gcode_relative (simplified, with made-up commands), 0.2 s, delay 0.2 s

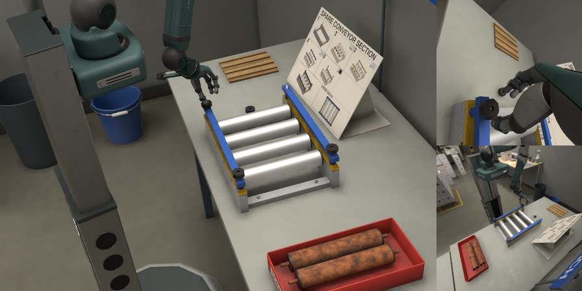R 385 147 158, 16 -16 -97, 76 65 2, 49, tips 15 16 124, 23 79 125, 6 80 125. Base. Camera -207 -1425 1220, 28 75 -60, 89 -44 -12

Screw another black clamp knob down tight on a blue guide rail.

G91 G1 X-4.7 Y0.1 Z-6.7 A-1.3 B-0.9 C3.0 S46.3
M100 (thumb) -0.5 2.5 0.0
M100 (index) 0.1 -3.4 0.0
M100 (middle) -0.4 -2.8 0.1
